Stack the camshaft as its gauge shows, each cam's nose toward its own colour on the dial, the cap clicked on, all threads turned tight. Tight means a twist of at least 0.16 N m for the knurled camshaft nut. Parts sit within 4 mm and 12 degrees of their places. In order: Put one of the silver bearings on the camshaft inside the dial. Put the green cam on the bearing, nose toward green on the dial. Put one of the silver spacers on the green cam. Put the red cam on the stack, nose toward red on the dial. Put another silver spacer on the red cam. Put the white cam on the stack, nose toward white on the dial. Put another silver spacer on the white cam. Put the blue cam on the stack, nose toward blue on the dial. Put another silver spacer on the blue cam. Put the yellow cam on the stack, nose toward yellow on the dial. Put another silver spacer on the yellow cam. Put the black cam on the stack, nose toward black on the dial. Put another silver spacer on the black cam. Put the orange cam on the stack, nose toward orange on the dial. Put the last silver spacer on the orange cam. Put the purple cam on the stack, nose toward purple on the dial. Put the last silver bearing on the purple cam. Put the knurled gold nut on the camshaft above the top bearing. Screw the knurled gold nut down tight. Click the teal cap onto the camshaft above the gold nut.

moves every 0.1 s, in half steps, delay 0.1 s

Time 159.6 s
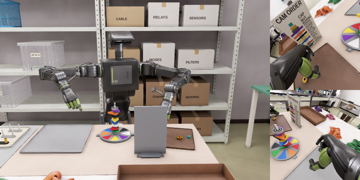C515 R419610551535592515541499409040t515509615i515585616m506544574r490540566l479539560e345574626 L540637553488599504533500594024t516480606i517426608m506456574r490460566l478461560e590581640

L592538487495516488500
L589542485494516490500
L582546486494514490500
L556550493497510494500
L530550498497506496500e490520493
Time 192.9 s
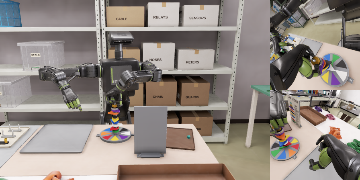C515 R419610551535592515541499409040t515509615i515585616m506544574r490540566l479539560e345574626 L469613563498600502587502451019t517477607i517430608m506456564r490459557l478459552e533572605

L506500501498404499500
L505496503497400501500m500500501r500500501l501500501e586458529
L503496504499404502500m500501505r500500502l501502503e560434529
L501496503499414502500m500500506r500499505
L501498503500422500500m500500506r500500504l501502503
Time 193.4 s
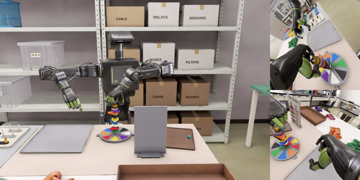C515 R419610551535592515541499409040t515509615i515585616m506544574r490540566l479539560e345574626 L470613562500600500595500532020t517478607i517429608m506457567r490459559l479460554e553563611

L503498504500428500500m500500505l501501503
L503498504499428502500r500500502l500500502
L503498504499428502500m500500502r500500502l500500502e472452506
L503496504500428500500e474492493
L501496503500420500500r499500502l500500502e465508484
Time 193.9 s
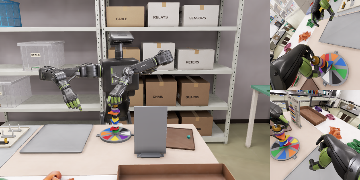C515 R419610551535592515541499409040t515509615i515585616m506544574r490540566l479539560e345573626 L470613562500600499555501583020t517478607i517429608m506457574r491459564l479462558e552546615

L502498501500404500500m500500501
L501498503500404500500t500495500i500505500r500501502l500499501
L500496504498426499500
L500496504498454499500
L503496504500478500500t500500499i500502499
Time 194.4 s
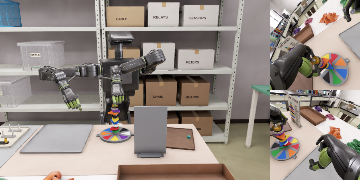C515 R419610551535592515541499409040t515509615i515585616m506544574r490540566l479539560e345574626 L470612563500600499482502598016t516475607i517431609m506457574r490460566l479461559e536544612

L504498502t501497498i501505497m500500498r500499498l500500499
Lt501493497i502509496m500500497r500500497l501500497
Lt501491497m500500497
L501496503500510500500t501490497i502509497m500500497r500500497
L501498503500526500500m500500497r500500497l501500498
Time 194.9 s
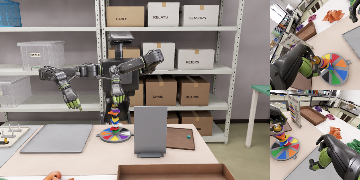C515 R419610551535592515541499409040t515509615i515585616m506544574r490540566l479539560e345573626 L470612563500600499480501598015t517475606i518433607m506457572r490460564l479461557e536544611

L501498503500552500500i501510496m500500497l500500498
L501498503502582501500m500500497r500500497l500500498
L501498503501598503500m500500497r500500497l500500498e574534509
L501498503499592502500e555524511
L501498503497580501500t500492497i502509497m500500497r500499497l500499498
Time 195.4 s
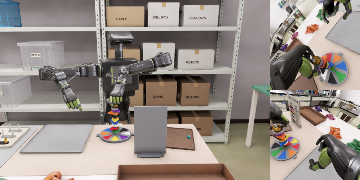C515 R419610551535592515541499409040t515509615i515585616m506544574r490540566l479539560e345574626 L470612562500600499549501587015t518475607i517433608m506457567r491460559l479461554e552550614

L498498504500576500500m500500497
L500498504500576500500e515550492
L501498503500576500500m500499498r499499499l500499499
L501498503500578500500t501493497e487560482
L500498504500584500500r499499499l500499499
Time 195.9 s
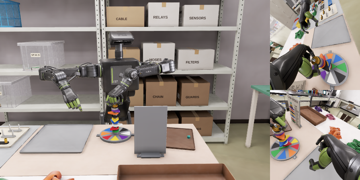C515 R419610551535592515541499409040t515509615i515585616m506544574r490540566l479539560e345574626 L470613562500600500591500542015t517474607i518433608m506456563r490459557l478459552e556560612

L500498504499590502500i501508497m500499500r500498499l500499499
L500500504499600502500e422534473
L500498504498604499500t500495498i500506497
L500498504498584499500t500498499i500502499r500501500
L500498504500554500500t500501500i501499500m500501500l500501501
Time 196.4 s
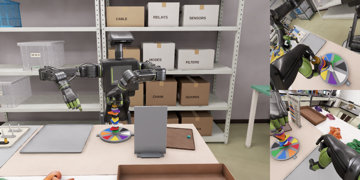C515 R419610551535592515541499409040t515509615i515585616m506544574r490540566l479539560e345574626 L469613563499600501591501458016t518475607i517433608m506455563r490457556l478458551e540571606

L502498505500512500500t499503500i500497500
L503498504498470499500t499504500i500497500
L505500503496430498500e581492513
L506500501498404499500
L505496503500400500500t500499500i500499500m500500503r500501502l501500502e586460529
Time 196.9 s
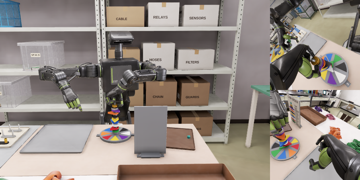C515 R419610551535592515541499409040t515509615i515585616m506544574r490540566l479539560e345573626 L469613563500600501597500477021t517479607i517429608m506456563r490458556l478459552e541572606

L504498502500404500500m500500506r500501504l501500503
L502496501497414501500l501501503e535428525
L501498503499422502500m500500506r500501506l501503503
L503498504499426502500m500500505l501502503
L503498504500428500500m500501505r500500504l500501503
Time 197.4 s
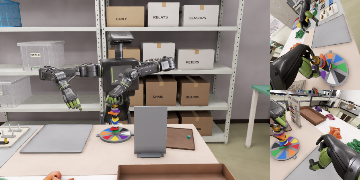C515 R419610551535592515541499409040t515509615i515585616m506544574r490540566l479539560e345574626 L470613562500600500584500555020t517478607i517428608m506456570r490460562l479461556e555556613

L503496504500428500500r500500502l500500502e469448507
L503498504500428500500r500500502l500500502e473486495
L501498503500420500500e467506485
L501498503499406502500
L501496503499404502500t500495500i500505500l500499501
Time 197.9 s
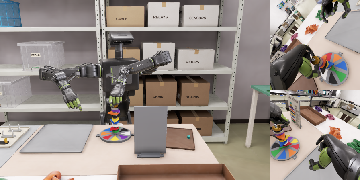C515 R419610551535592515541499409040t515509615i515585616m506544574r490540566l479539560e345573626 L470613562500600499528501596020t517478607i517428608m506457574r490460566l479462559e549546614

L501496503498424499500
L500496504500458500500i500505500e463508490
L501498503500500500500t500500499i500501499
L504498502500542500500t501496498i501505497m500500498r500499498l501500498
L502498501500580500500t501492497i501508496m500500497r500500497
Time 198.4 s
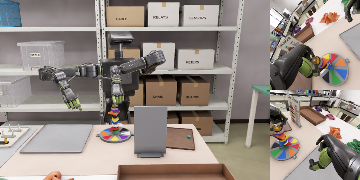C515 R419610551535592515541499409040t515509615i515585616m506544574r490540566l479539560e345574626 L470612563500600499491501600016t517475607i517431608m506457574r490460566l478461560e538546611

L501498503502596501500t500493498i501507497m500500497l501500497
L501498503500592500500t500493497i501507497m500500497r500500497
L499498502500586500500t500493497i501508497m500500497r500500497l501500497
L499496502499580502500t500491497i501510496m500500497r500500497
L499496502501578503500i502510497m500500497r500500497l500500498
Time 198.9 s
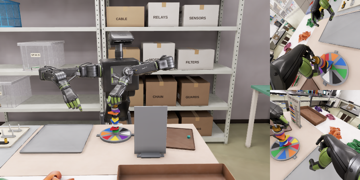C515 R419610551535592515541499409040t515509615i515585616m506544574r490540566l479539560e345574626 L470613562500600500571500570015t517474606i517432607m506457569r491460561l479461555e556557613

L501498503499578502500m500500497r500500497l500500498e502544492
L501498503500580500500
L499498502498586499500m500500497r499499498l500499498
L500498504500592500500
L500498504500600500500e417534473
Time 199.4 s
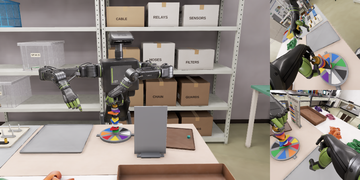C515 R419610551535592515541499409040t515509615i515585616m506544574r490540566l479539560e345574626 L470613562500600501600500501015t517474607i518432608m506457565r490460557l479460552e550571609

L500498504500602500500t501494498i501506498m500499499
L500498504499582502500t500498499i500502499m500500501
L500498504499552502500t500501500i500499500
L502498505498506499500t499504501i499496500e491496500
L503498504499466497500i500497500e541494508
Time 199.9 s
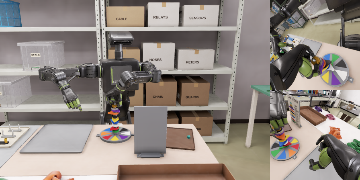C515 R419610551535592515541499409040t515509615i515585616m506544574r490540566l479539560e345574626 L469613563498600502584503445016t517476607i517432608m506457565r490459557l478460552e532573605

L505500503499428497500t499502500
L504500500498404499500t500501499e595486522
L504498502497400501500t500500499m500500504r500500503l500500502e586460529
L504496502497406501500m500500506l500501505
L503498504500412500500t500499500m500500506r500499505e534434522
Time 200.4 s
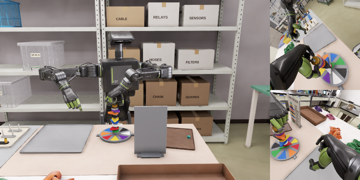C515 R419611551535592515541499409040t515509615i515585616m506544574r490540566l479539560e345574626 L470613562500600500599500515020t517479607i517429608m506457567r490460559l478460553e551568609

L501496503499420502500m500500505r500500505l500500503
L504498502499424502500r500500504l501500502e494420517
L504500502500426500500m500499502r500501503
L502496505500426500500r500500502l500500502e474462502
L500496504500424500500l500500501e477508488
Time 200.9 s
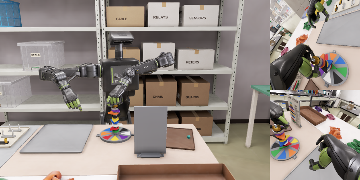C515 R419610551535592515541499409040t515509615i515585616m506544574r490540566l479539560e345574626 L470613562500600499564500577020t517478607i517429608m506457573r490460565l479460558e553549614

L501496503499414502500m500500501r500500501l500500501e463516481
L501498503500400500500t500499500i499502500
L501496503500408500500t501495500i500505500
L501496503498432499500t501496500i500503500e437482492
L503498504498472499500t500497499i500503498m500500499r500500499
